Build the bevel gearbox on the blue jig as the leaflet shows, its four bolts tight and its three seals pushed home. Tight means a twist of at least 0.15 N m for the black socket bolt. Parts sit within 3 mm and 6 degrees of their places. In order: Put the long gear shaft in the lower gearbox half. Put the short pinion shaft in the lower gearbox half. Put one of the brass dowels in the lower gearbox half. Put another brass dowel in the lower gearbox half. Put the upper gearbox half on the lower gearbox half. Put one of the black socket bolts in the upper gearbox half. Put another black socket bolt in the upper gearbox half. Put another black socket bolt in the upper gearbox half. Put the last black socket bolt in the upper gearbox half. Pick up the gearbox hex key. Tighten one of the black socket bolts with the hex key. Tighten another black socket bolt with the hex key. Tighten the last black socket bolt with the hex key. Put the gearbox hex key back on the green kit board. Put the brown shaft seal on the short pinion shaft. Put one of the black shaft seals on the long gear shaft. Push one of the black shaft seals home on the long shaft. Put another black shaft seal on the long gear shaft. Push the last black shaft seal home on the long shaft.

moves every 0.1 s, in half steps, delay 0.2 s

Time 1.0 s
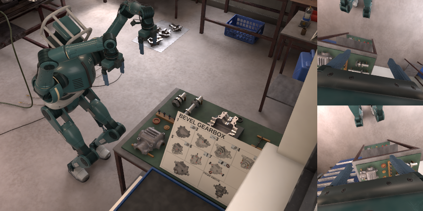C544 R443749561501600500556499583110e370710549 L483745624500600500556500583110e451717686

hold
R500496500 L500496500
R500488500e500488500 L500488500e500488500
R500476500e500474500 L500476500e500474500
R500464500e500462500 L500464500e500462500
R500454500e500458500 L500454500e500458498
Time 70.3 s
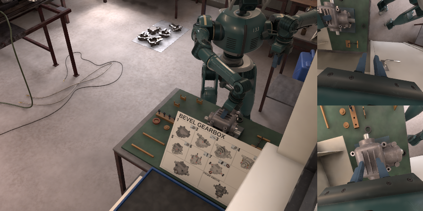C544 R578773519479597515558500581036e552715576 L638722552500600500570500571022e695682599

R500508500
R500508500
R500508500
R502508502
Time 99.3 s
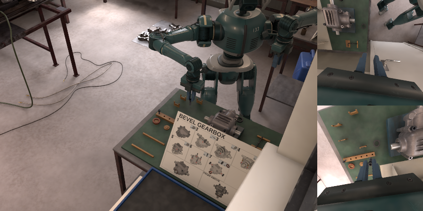C544 R542771544499600500582501442012e497722604 L638722553500600500570501571022e695683599

R610500460
R608500460
R608500460
R608500460
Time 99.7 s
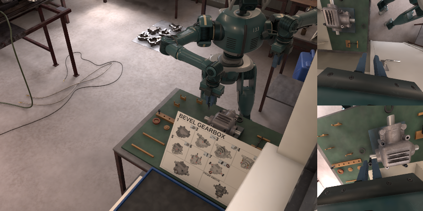C544 R565771536499600500582501442012e513719589 L638722553500600500570500571022e695682599

R603504461
R583516469
R557524479
R527518489
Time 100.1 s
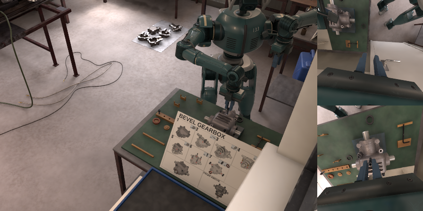C544 R588772528500600501582501442012e533719579 L638722553500600500570501571022e695682599

hold
hold
hold
hold
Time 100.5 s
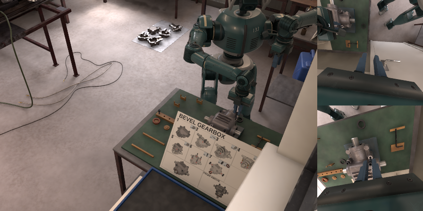C544 R595775525500600500582500442012e541721576 L638722553500600500570501571022e695682599

hold
R500502500
R500506498502500500500
R500510498
R500512500
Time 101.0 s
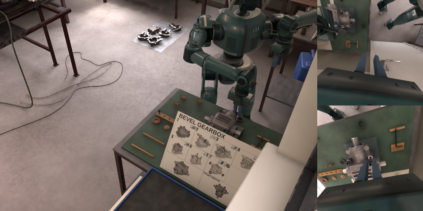C544 R595775525500600500582500442012e540721576 L638722553500600500570501571022e695682599

R500512500
R498510500
R500510500
R500512500
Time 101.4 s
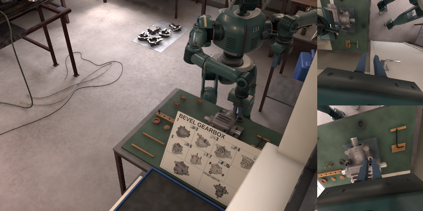C544 R595778525500600501582501442012e541722576 L638722553500600500570501571022e695682599

R500512500e500496502
R500510500e500494502
R500508500e500500500
R500510502e498506500
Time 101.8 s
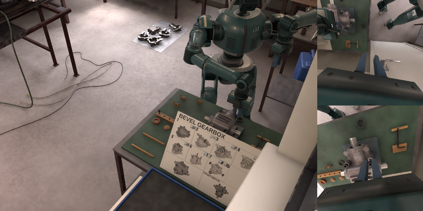C544 R595780525500600501582501442012e541723576 L638722553500600500570501571022e695683599

R500512500
R500510500
R500510500
R500510500
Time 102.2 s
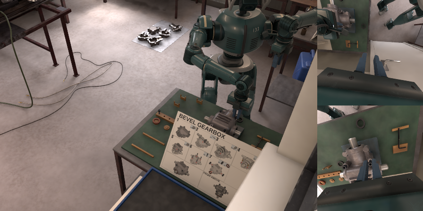C544 R595782525500600501582501442012e541723576 L638722553500600500570501571022e695683599

R500512500
R500510500
R500500500
hold
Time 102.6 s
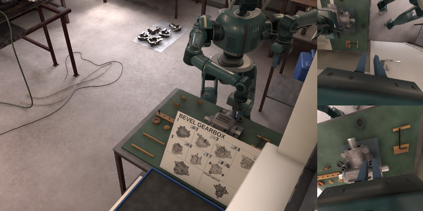C544 R595784525500600501582501442012e541724576 L638722553500600500570501571022e695683599

hold
hold
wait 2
R500500500500500500510
R500500500500500500507
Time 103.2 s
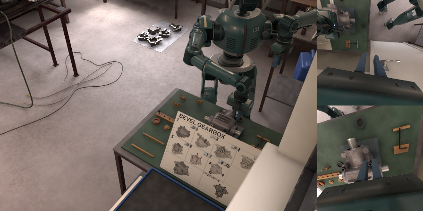C544 R595784525500600501582501442012e541724576 L638722553500600500570501571022e695683599

hold
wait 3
R500486500
R500472500
R500460500
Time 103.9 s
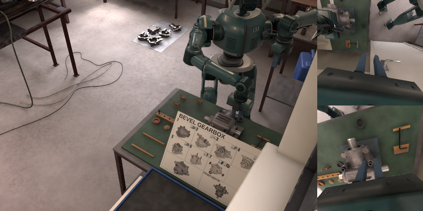C544 R595784525500600501582501442019e541724576 L638722553500600500570501571022e695683599

R493456503500500500506
R456466516
R416482532
R392494540
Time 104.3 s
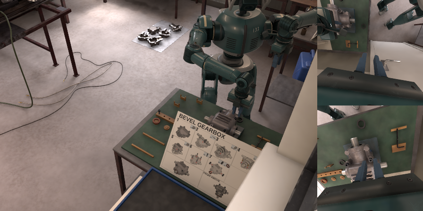C544 R595777525500600501582501442021e540721576 L638722553500600500570501571022e695683599

R390496542
R392500542
R394502542
R392500542e420502564
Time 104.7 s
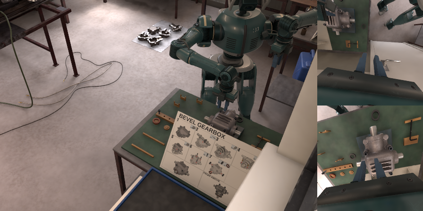C544 R575774532500600500582500442025e521720584 L637722553500600500570501571022e695683599

R392500540e425504569
R392500540e431510572
R390500542e436514575
R392500542e444512577
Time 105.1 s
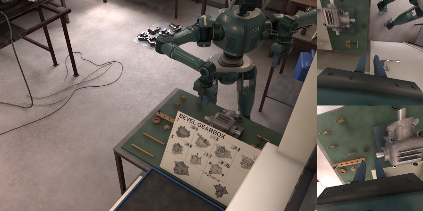C544 R552774541500600500582500442025e503721598 L638722553500600500570501571022e695683599

R392500542
R392500542
R394504540
R397516539500502500500
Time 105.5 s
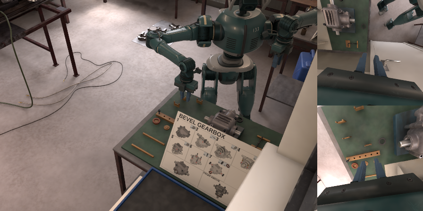C544 R529774550500600500582500442025e491724614 L638722553500600500570501571022e695683599

R403534538
R419562531500500500500
R437586522
R463604513
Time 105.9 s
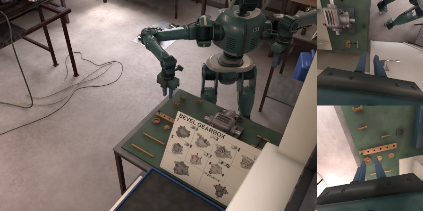C544 R507778558500600500581500442025e484729629 L638722553500600500570501571022e695683599

R482602507
R495566503
R500524500
hold
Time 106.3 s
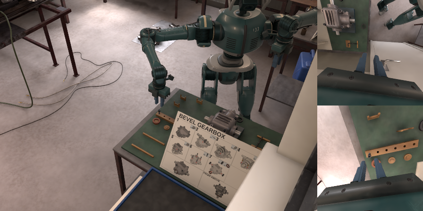C544 R498795561500600500581500442025e482733634 L638722553500600500570501571022e695683599

hold
R498516498
R496530497
R498534500
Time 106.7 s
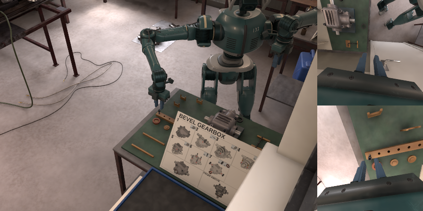C544 R498801562500600500581500442025e482734634 L638722553500600500570501571022e695683599

R498528500
R500516500
hold
hold
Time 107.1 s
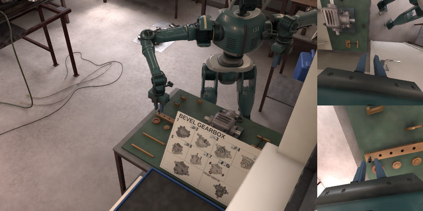C544 R497807561500600500581500442025e483735633 L638722553500600500570501571022e695683599

R500500500500500500475
hold
hold
hold
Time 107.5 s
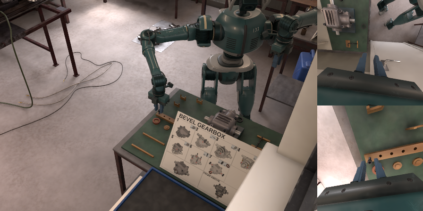C544 R498808561500600500581500442024e483735633 L638722553500600500570501571022e695683599

hold
hold
R500454500
R500408500
R500382500
